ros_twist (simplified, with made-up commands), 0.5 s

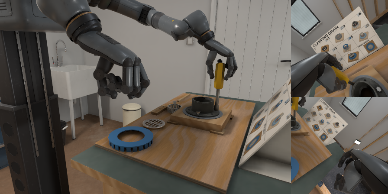R 481 -203 205, 1 0 -100, 99 16 1, 9, tips 17 29 107, 25 64 109, 6 44 75, -13 40 67. L 624 258 192, 1 -1 -100, -100 2 -1, 34, tips 17 -21 124, 26 -72 125, 6 -72 124, -13 -40 67. Base. Camera 690 -535 319, -41 87 -27, 91 42 0

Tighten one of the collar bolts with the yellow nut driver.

right_twist: {linear: {x: 0.000, y: 0.000, z: 0.000}, angular: {x: 0.00, y: 0.00, z: 0.00}}
right_gripper: {position: 0.009}
right_thumb: {thumb_x: 0.000, thumb_y: 0.000, thumb_z: 0.000}
right_index: {index_x: 0.000, index_y: 0.000, index_z: 0.000}
right_middle: {middle_x: 0.000, middle_y: 0.000, middle_z: 0.000}
right_ring: {ring_x: 0.000, ring_y: 0.000, ring_z: 0.000}
left_twist: {linear: {x: 0.008, y: 0.003, z: 0.002}, angular: {x: -0.02, y: -0.01, z: 1.97}}
left_gripper: {position: 0.034}
left_thumb: {thumb_x: 0.000, thumb_y: 0.000, thumb_z: 0.000}
left_index: {index_x: 0.000, index_y: 0.000, index_z: 0.000}
left_middle: {middle_x: 0.000, middle_y: 0.000, middle_z: 0.000}
left_ring: {ring_x: 0.000, ring_y: 0.000, ring_z: 0.000}
cmd_vel: {linear: {x: 0.000, y: 0.000}, angular: {z: 0.000}}
